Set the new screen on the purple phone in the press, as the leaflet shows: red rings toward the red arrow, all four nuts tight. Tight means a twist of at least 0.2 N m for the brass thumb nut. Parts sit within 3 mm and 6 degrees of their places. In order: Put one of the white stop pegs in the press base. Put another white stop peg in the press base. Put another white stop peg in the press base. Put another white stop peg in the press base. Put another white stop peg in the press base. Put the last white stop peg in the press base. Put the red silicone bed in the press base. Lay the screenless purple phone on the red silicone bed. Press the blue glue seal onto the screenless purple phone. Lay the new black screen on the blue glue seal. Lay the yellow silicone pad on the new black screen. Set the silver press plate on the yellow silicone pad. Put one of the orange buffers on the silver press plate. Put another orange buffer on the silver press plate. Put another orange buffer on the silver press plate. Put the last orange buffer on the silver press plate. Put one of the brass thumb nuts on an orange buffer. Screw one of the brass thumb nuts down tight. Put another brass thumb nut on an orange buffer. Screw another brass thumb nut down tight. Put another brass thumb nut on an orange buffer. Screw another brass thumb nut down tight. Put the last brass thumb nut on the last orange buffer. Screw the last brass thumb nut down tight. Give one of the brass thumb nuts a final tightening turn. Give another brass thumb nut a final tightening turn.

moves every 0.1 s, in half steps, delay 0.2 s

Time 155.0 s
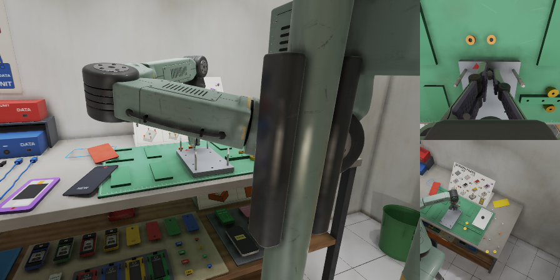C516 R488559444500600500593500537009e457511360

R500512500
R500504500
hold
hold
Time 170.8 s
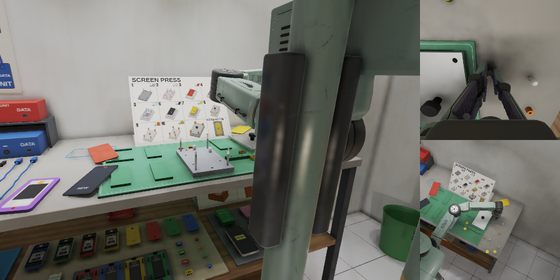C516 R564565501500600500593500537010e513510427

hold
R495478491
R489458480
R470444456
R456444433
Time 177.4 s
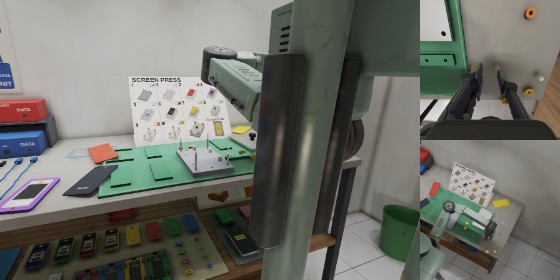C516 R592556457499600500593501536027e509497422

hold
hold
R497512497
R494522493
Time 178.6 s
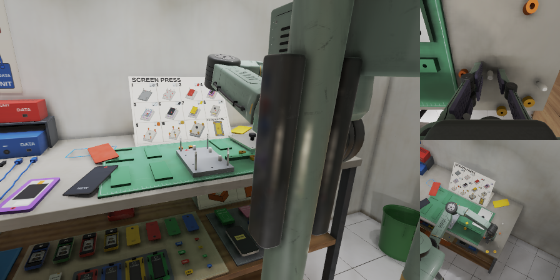C516 R594565457500600500593500537027e510501424

hold
hold
hold
hold
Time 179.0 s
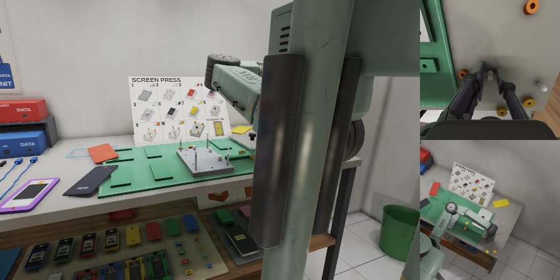C516 R594565457500600500593500537019e510501424

hold
hold
hold
R491482494
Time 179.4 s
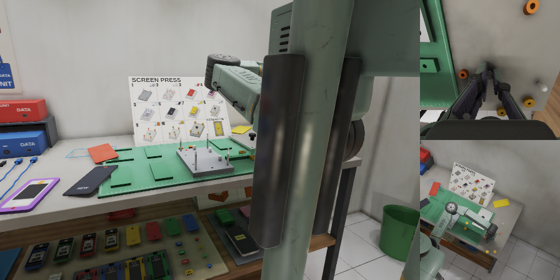C516 R594565457500600500593500537009e510501424

R479464487
R451456472e453468466
R425462457
R409468446
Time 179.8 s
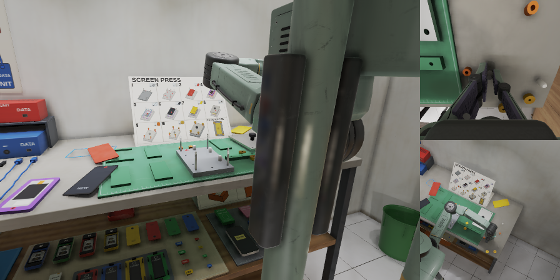C516 R592562456500600501593500537009e508499422

R406474445
R406478445
R404478444
R405478442
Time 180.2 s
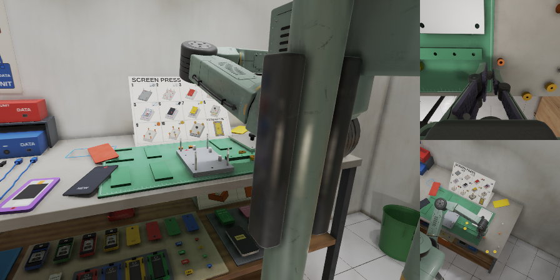C516 R574554446500600501593499537009e491494410

R404478444
R406478445
R406478445
R404478444
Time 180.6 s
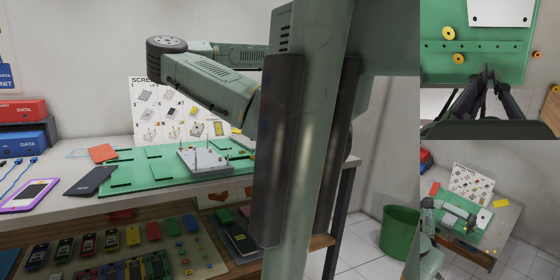C516 R554550434500600501593499537009e474495392

R404478444
R402478443
R404478444497502501500e470504376
R402484443e482494368
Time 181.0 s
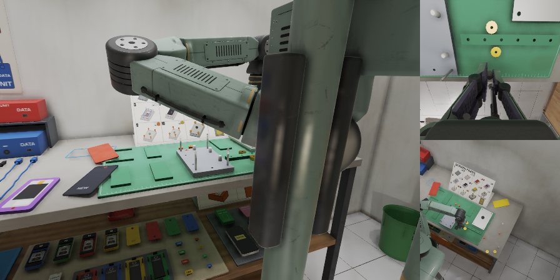C516 R535545423500600501593499537009e462499370

R405494442e494490364
R413524448e500508377
R428552458e499530405
R456558476e496536445
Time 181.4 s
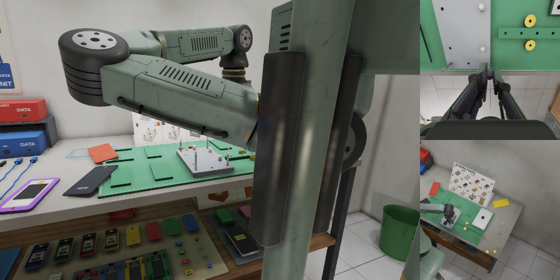C516 R515542411500600501593500537009e457500343

R477548488
R493526497
hold
R500500500
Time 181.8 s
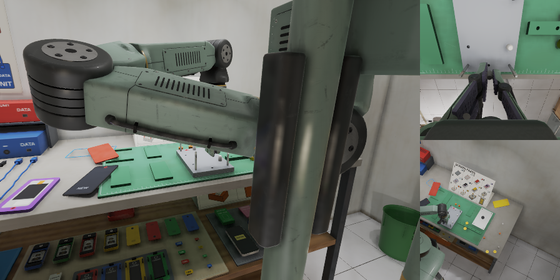C516 R504552405500600500593500537009e457506329

hold
R500502500
R500518500
R501532498
R501532498
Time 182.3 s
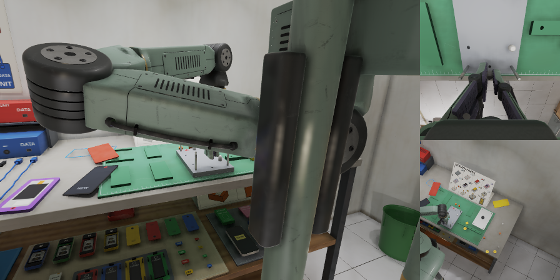C516 R504554405500600500593500537009e457507329

R500524500
R500520500
R500518500
hold
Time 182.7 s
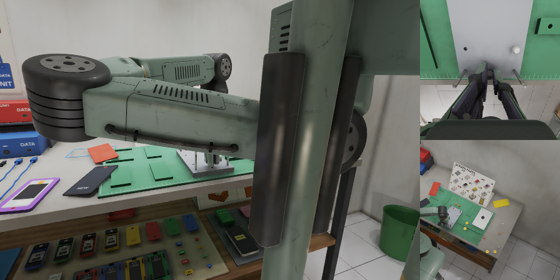C516 R504560405500600500593500537009e456510329

R500504500
hold
hold
R500502500500500500515
hold
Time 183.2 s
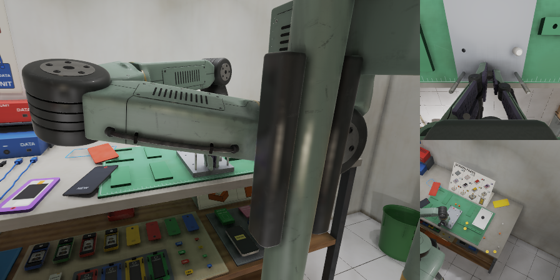C516 R504562405500600500593500537009e456511329

hold
hold
hold
hold
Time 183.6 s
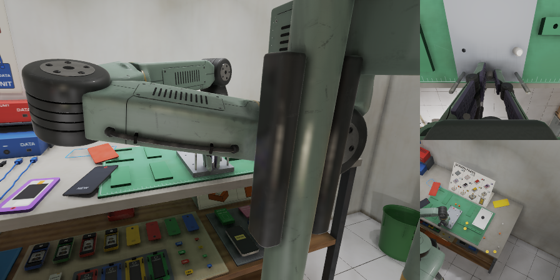C516 R504562405500600500593500537019e456511329

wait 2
R502478501
R504452501500500500503
R509422504
R523410512
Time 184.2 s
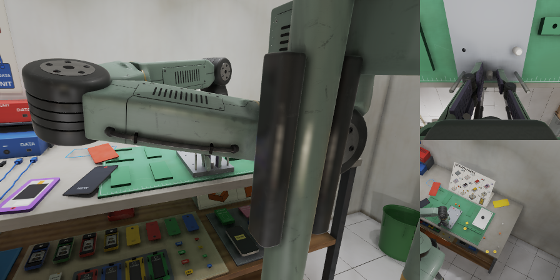C516 R504560405500600500593500537025e456510329

R555434529e508440561
R586464543e510438592
R601492549e516444610
R607502551e524450617
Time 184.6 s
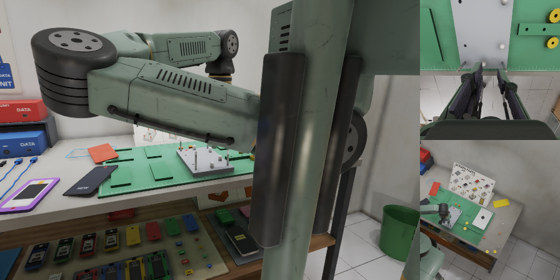C516 R510545408500600500593500537027e458500336

R606510553e526478629
R606514553e530498635
R606516553e537516640
R603514550e547518631
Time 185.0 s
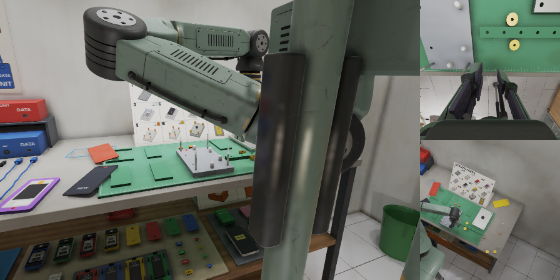C516 R531544418499600500593501537027e462490360

R607514551e559506621
R607516551e570498610
R605516551e573520609
R603514550e578526602
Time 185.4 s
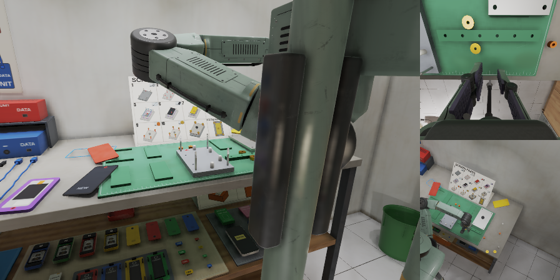C516 R553547429499600499593501537027e473492388

R604516552e585512588
R606516553
R607514551
R605514551
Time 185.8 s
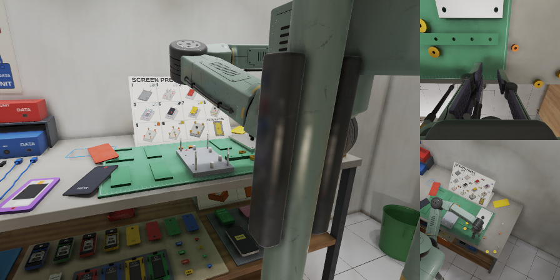C516 R574550439499600499593501537027e490495409

R602514552
R604514552
R604516552
R597516548
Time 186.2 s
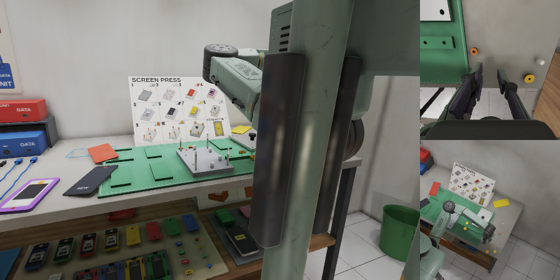C516 R596553449499600499593501537027e511495422

R577512539
R553508528
R526504515
hold
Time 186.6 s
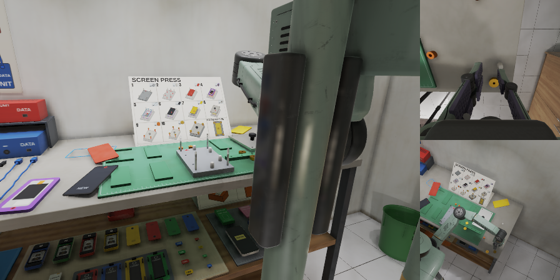C516 R616556459499600499593501537027e531499429

hold
hold
R497510501
R497522501
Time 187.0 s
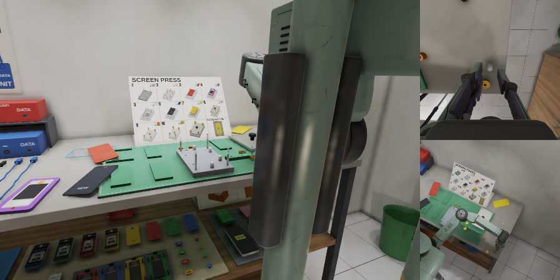C516 R620557461500600500593500537027e535499430

R499530502
R500532500
R500528500
R498522499
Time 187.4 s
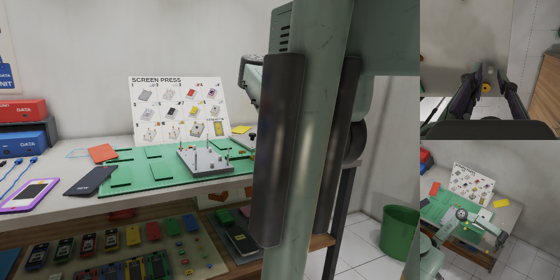C516 R619560461500600500593500537027e534501430

R500512500
R500506500
hold
R500500500500500500479
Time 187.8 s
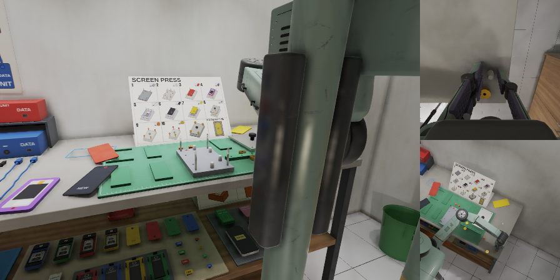C516 R619565461500600500593500537027e534503431

hold
hold
hold
hold
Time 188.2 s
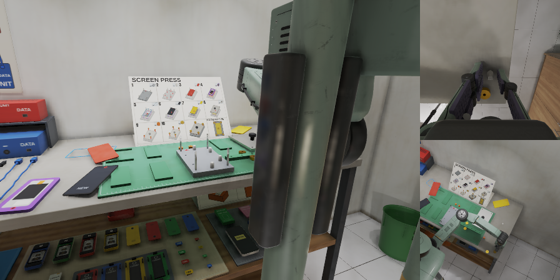C516 R619565461500600500593500537024e534503431

hold
hold
R500500500500500500496
hold
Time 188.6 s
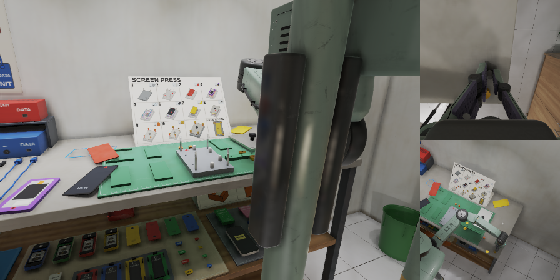C516 R619565461500600500593500537010e534503431

hold
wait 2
R487484495
R470468488
R438470477
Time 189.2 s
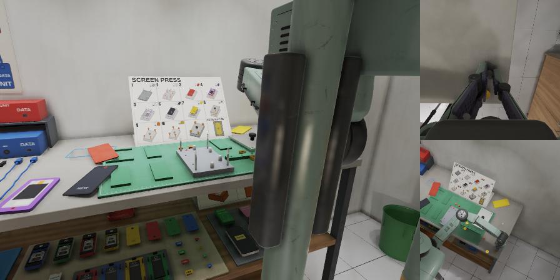C516 R619565461500600500593500537009e534503431

R411482464
R395488460
R394488458
R392490457
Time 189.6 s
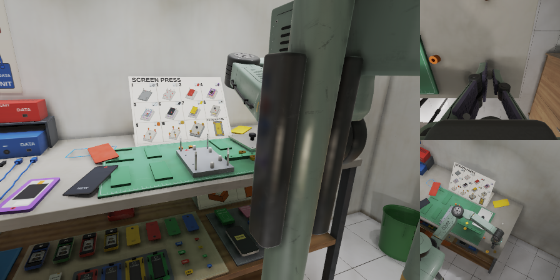C516 R607560456500600501593500537009e521499427

R392490457
R390490458
R390488458
R390490456
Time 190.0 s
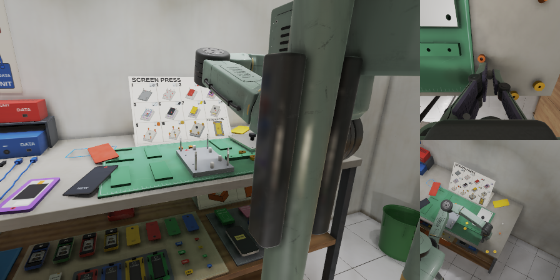C516 R585558447500600501593499537009e500498417

R390490456
R392490457
R392488459
R390488458
